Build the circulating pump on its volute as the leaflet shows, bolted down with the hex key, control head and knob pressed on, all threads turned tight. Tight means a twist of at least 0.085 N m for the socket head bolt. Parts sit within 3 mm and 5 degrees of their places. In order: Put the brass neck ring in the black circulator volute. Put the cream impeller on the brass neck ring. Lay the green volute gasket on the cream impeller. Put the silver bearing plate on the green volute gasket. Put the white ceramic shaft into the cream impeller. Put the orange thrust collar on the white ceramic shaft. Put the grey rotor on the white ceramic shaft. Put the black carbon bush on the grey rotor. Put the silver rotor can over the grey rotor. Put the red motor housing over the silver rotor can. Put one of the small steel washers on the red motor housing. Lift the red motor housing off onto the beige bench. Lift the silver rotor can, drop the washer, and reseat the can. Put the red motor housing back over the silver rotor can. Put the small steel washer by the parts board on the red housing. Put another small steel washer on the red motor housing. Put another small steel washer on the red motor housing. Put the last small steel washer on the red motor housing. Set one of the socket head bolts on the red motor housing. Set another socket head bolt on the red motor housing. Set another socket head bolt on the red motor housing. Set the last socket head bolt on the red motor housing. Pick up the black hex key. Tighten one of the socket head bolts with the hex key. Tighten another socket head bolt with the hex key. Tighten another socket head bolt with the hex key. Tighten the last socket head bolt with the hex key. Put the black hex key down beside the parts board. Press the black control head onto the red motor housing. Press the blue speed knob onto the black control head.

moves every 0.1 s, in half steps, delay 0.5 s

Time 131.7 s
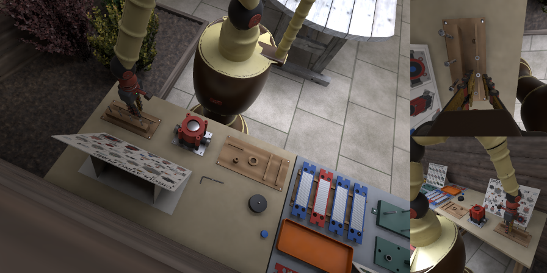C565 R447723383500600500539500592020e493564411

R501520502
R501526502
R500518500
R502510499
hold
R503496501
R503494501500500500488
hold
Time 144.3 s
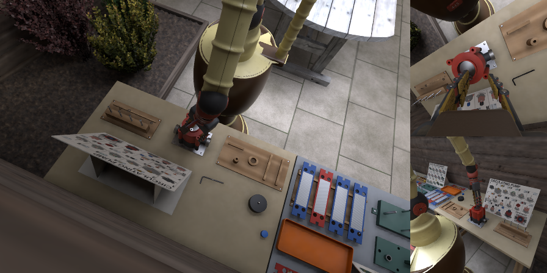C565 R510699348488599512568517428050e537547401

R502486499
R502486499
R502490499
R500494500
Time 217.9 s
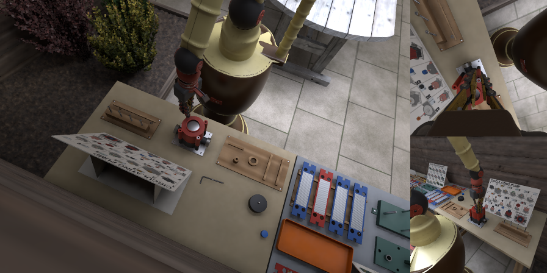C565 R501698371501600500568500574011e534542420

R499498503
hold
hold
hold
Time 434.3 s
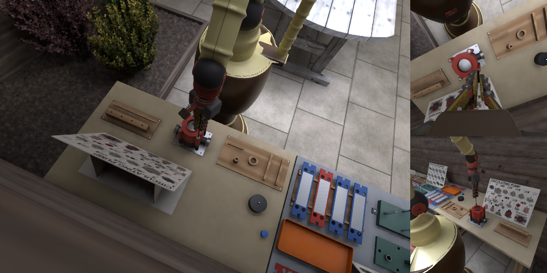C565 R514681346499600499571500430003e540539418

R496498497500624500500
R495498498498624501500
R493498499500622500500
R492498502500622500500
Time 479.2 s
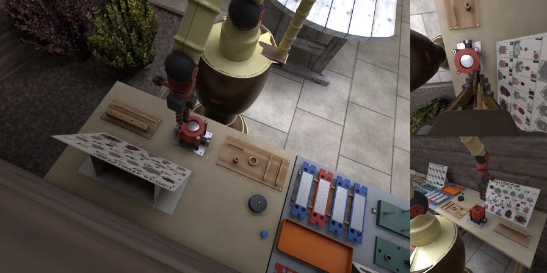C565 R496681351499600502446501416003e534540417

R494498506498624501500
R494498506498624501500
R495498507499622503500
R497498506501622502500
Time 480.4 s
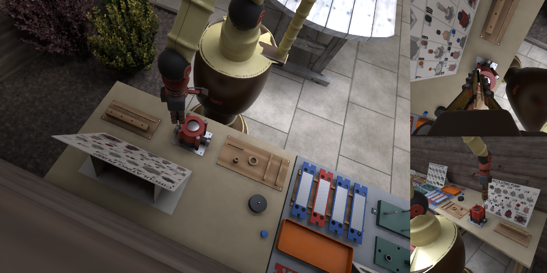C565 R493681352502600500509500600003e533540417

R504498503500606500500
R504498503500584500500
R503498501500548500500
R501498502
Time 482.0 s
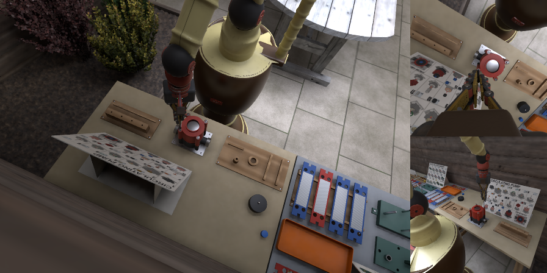C565 R495680354500600499597500523003e535539420

R498496496500378500500
R500498496500378500500
R503498496500378500500
R504498498500378500500
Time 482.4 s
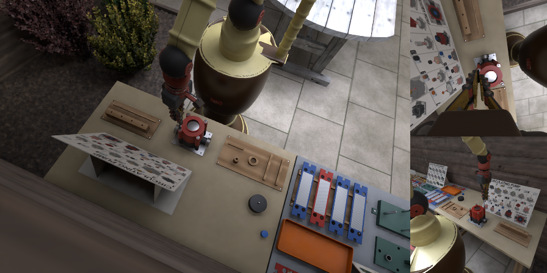C565 R494680353501600500546500589003e534539419

R504496498500378500500
R504496498500378500500
R504498500500378500500
R505498502500378500500
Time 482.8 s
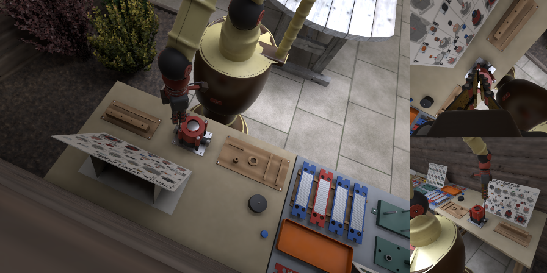C565 R493680352501600501461500592003e533540417

R506498503500380500500
R505496504500380500500
R505496504500378500500
R505496504500378500500
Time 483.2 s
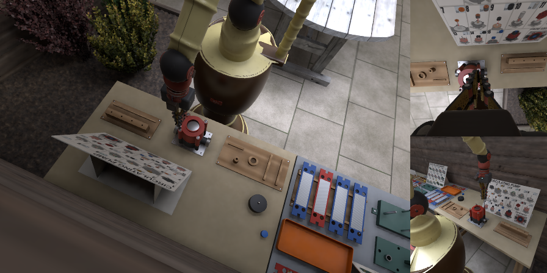C565 R494680351500600501404500529003e534540417

R504498507500378500500
R502498508500378500500
R500496509500378500500
R500496509500380500500
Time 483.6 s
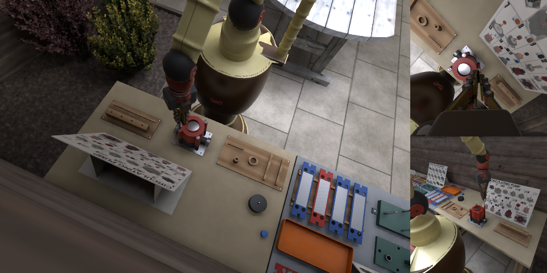C565 R495680351499600501416500445003e534539417

R499498507500396500500
R498500505500418500500
R499502503500452500500
R499506503
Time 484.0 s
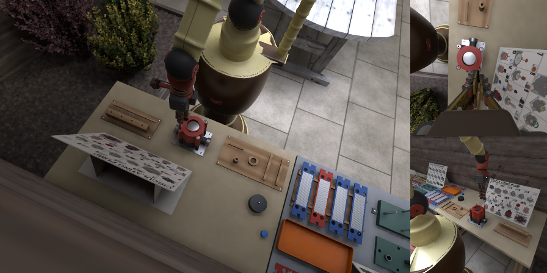C565 R496680352499600500489500401003e535539418

hold
R501502502
hold
hold
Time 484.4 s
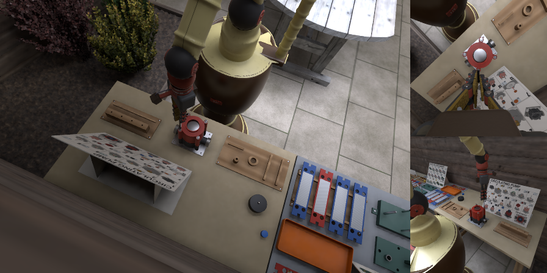C565 R496680353499600500554500416003e535539419

hold
hold
R501498502497530499500
R500498500498564501500
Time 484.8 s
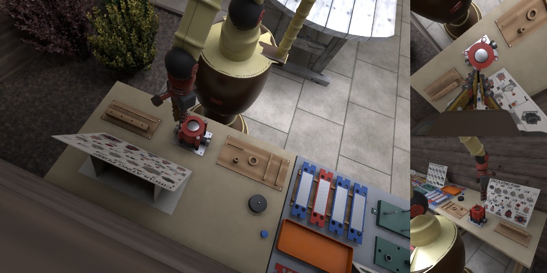C565 R496681353499600500557501418003e535539419

R501498497500594500500
R500498496500612500500
R498498496500622500500
R496498497498624501500
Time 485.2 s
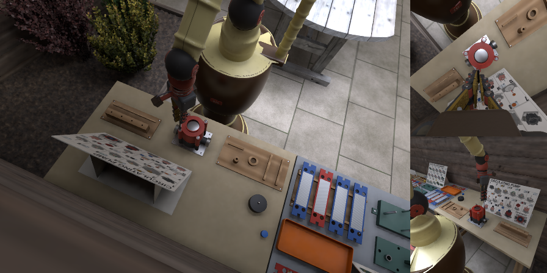C565 R496681353499600500555501417003e535539418

R496498497498622501500
R495498498498622501500
R493498499498624501500
R493498499498624501500
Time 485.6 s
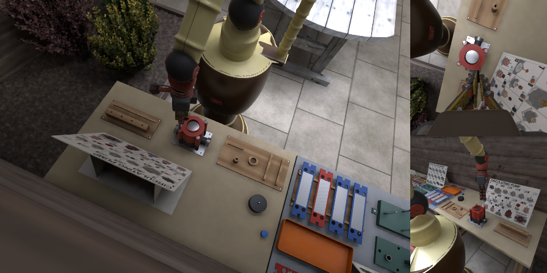C565 R496681352499600501488501401003e535539418

R494498501498622501500
R493498504498622501500
R493498504498624501500
R494498506498624501500
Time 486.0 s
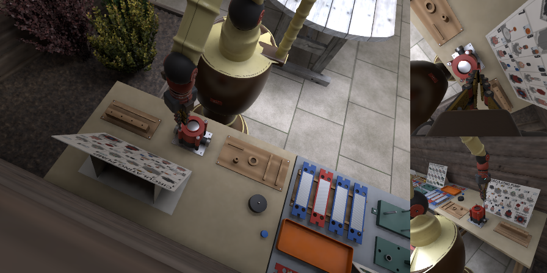C565 R496681351500600502415501447003e534540416

R495498507501622502500
R495498507501622502500
R497498508501624502500
R498498510499624503500
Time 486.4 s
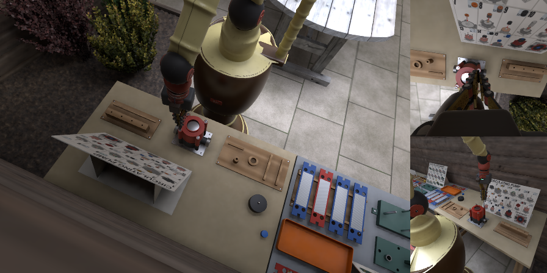C565 R494682351501600502405500532003e533540416

R500498509499622503500
R500498509500622500500
R502498508500622500500
R504498507500624500500
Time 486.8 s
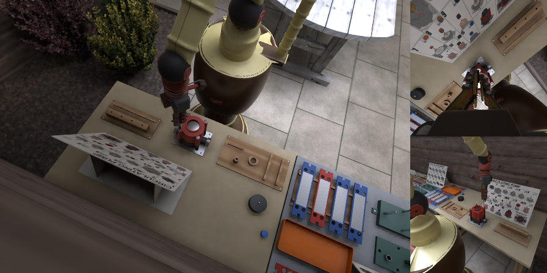C565 R494682352502600501465500594003e532540416

R506498506501624502500
R505498504502620499500
R504498503500604500500
R504498503500584500500
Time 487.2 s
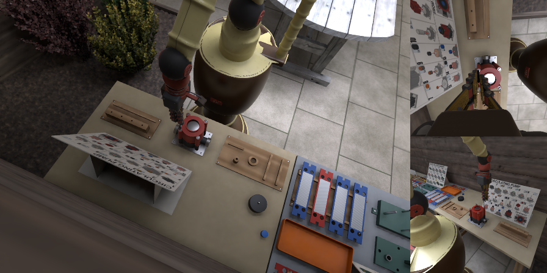C565 R494682353502600499551500586003e533540418

R502498504500548500500
R501498502500518500500
hold
hold
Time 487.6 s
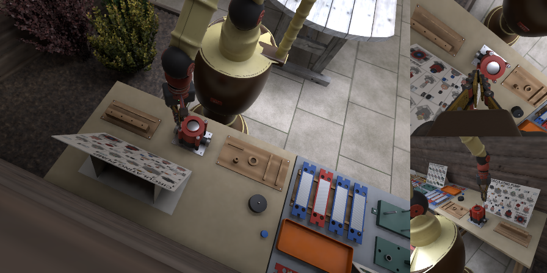C565 R495682354500600499599500517003e534539419

R499492503499496498500
R499486503499486498500
R497486504500462500500
R497492504500434500500
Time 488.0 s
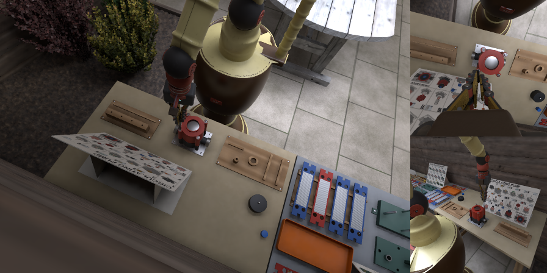C565 R495682353500600499599500487003e534539419

R496498502500408500500
R495498498500390500500
R495498498500380500500
R496498500500378500500
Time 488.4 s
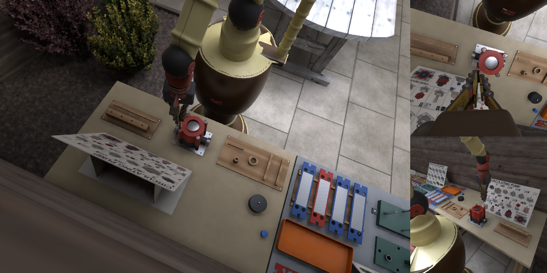C565 R495680353500600499600499495003e535539419

R497496499500378500500
R496496497500378500500
R498496496500378500500
R500498496500378500500
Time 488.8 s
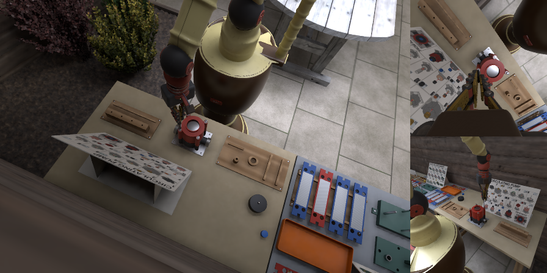C565 R494680353501600499580500559003e534539419

R503498496500378500500
R504498498500378500500
R504496498500378500500
R504496500500378500500
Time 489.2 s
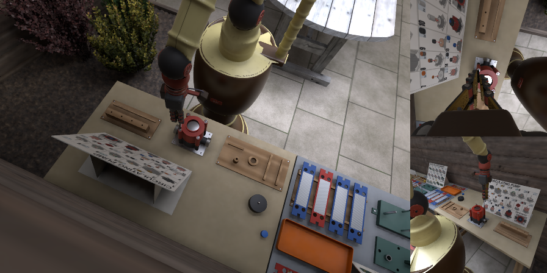C565 R493680352501600501505499600003e533539418

R504498500500378500500
R505498502500378500500
R505498502500378500500
R505496504500378500500
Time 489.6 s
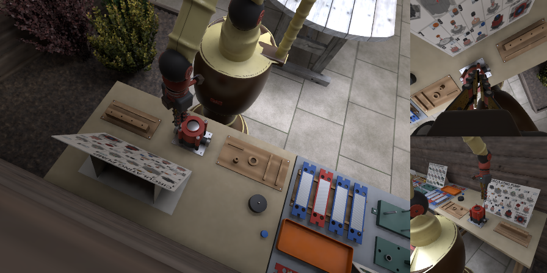C565 R494680351501600501426500568003e533540417

R506496506500378500500
R506496506500378500500
R503498505500378500500
R501498506500378500500
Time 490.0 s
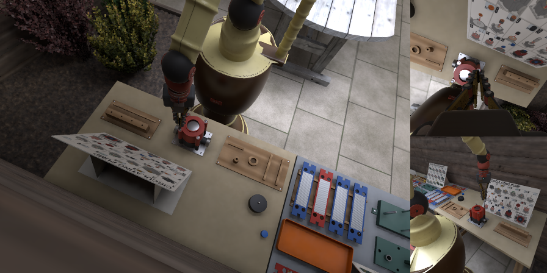C565 R495680351500600502401500486003e534540417

R500498509500378500500
R500496509500380500500
R499496507500396500500
R498498505500418500500
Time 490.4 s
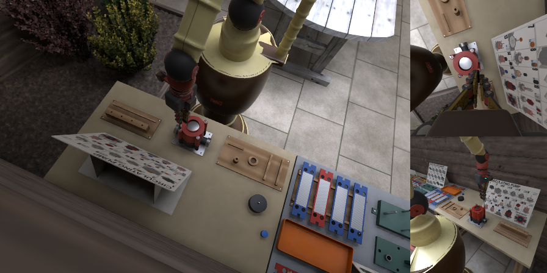C565 R496680351499600501448500415003e535539418

R500504504500452500500
R500508504500482500500
hold
hold
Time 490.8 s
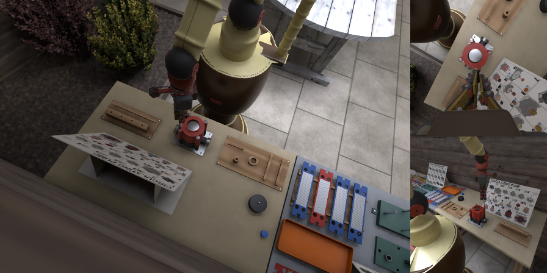C565 R496680353499600500531500405003e535539419

R501498502500500500500
hold
hold
hold
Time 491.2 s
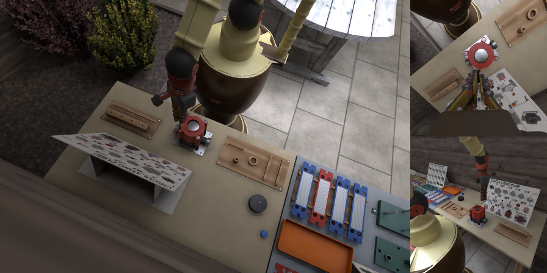C565 R496681353499600500557500418003e535539419

hold
hold
hold
R502498499499530498500
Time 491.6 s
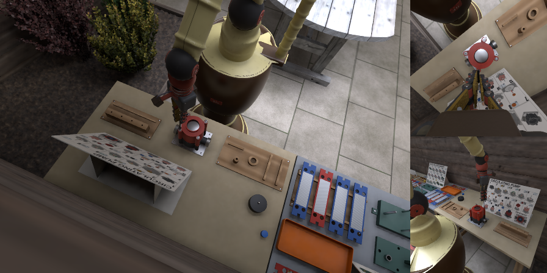C565 R496682353499600500557500418003e535539419

R502498499499564498500
R501498497499594498500
R500498496499612498500
R500498496500622500500
R498498496500622500500
R496498497498622501500
R496498497497624499500
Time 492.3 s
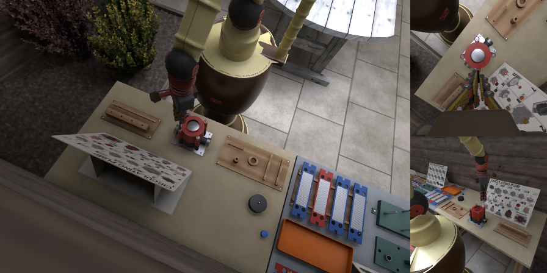C565 R496682353499600500530500405003e535539418

R495498498498624501500
R496498500498624501500
R494498501498622501500
R495498503498622501500
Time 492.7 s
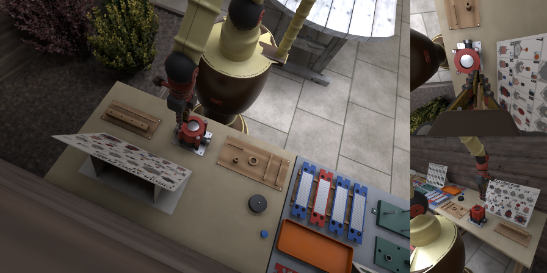C565 R496682351499600502447501415003e534540417

R493498504498624501500
R494498506498624501500
R495498507498622501500
R497498506500622500500
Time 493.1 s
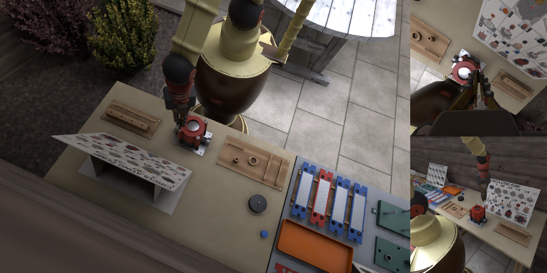C565 R495682351500600502401500488003e533540416

R497498508500624500500
R499498507500624500500
R500498509499622503500
R502498508501622502500
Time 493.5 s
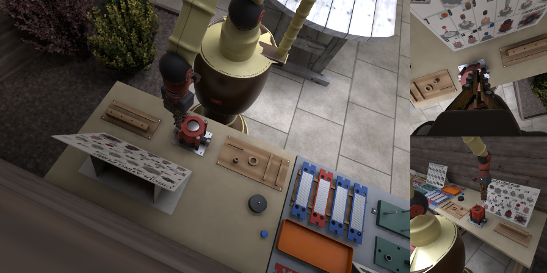C565 R494682351501600501428500570003e533540416

R504498507500622500500
R504498507500624500500
R506498506500624500500
R505498504500620500500
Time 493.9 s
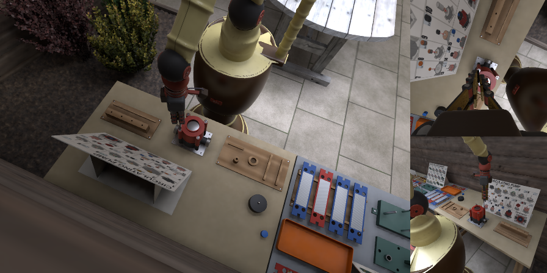C565 R494682352502600500509500600003e533540417

R505498504500604500500
R504498503500584500500
R498498501500470500500
hold
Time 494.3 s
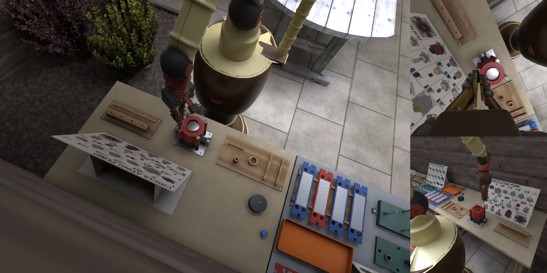C565 R494682353501600499583500556003e534540418

hold
hold
hold
R499498503498512501500
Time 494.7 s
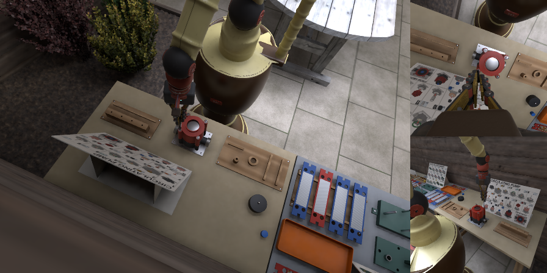C565 R495682354500600499600500496004e534539419

R499498503497528499500
R501498502497536499500
R501498502500536500500
R503498501500536500500
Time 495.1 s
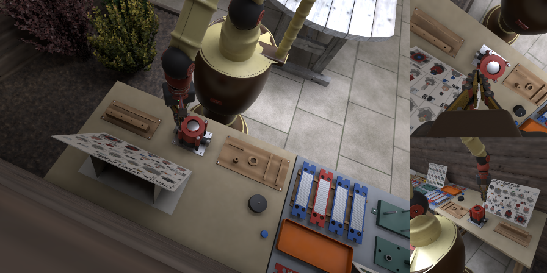C565 R495682353500600499597500523003e534539418

R501498502500532500500
R501498502498522501500
hold
R499496503500498500500
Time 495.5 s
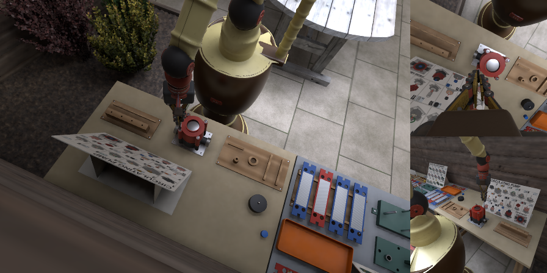C565 R495682354500600498600500504003e534539419

hold
hold
hold
hold
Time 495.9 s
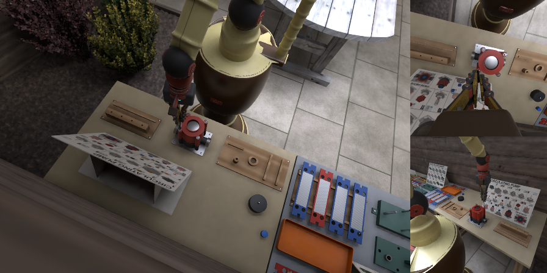C565 R495682354500600499599500486004e534539419

R499496503498488501500
R499494503499480503500
R499488503501484502500
R501482502500488500500
R500480504500472500500
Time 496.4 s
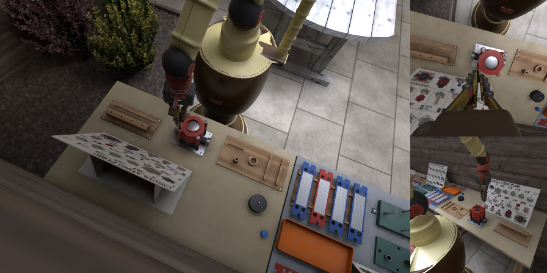C565 R495682354501600499599499488004e534539419

R500482504500448500500
R502488504500418500500
R505494504500396500500
R507496505500386500500
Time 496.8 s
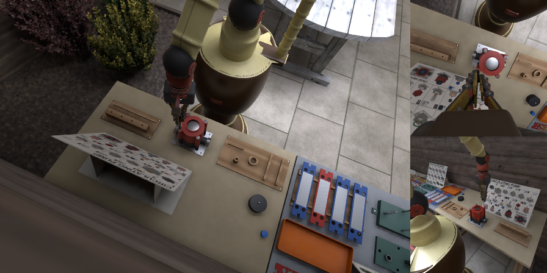C565 R495681354500600499600500497004e535539419

R510496506500384500500
R514496504500384500500
R516498505501384502500
R519498506501384502500
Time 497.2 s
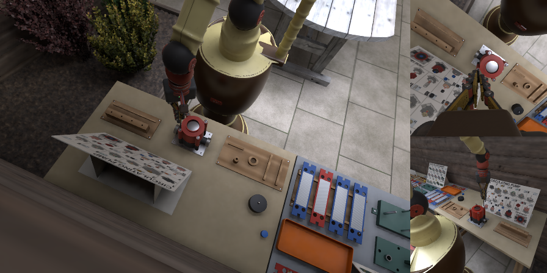C565 R495678354500600499594500533003e536538421

R522498507502382499500
R524498508502382499500
R525498509500384500500
R528498510500384500500
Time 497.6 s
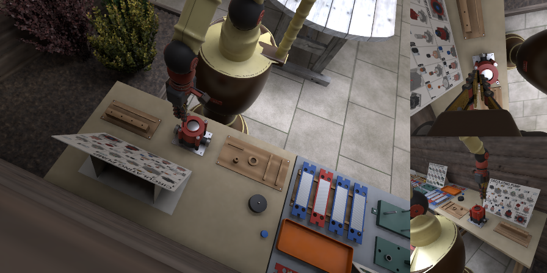C565 R497678354501600499539500592003e536538422

R530496509500384500500
R530498509500384500500
R531496511500384500500
R529496512502382499500
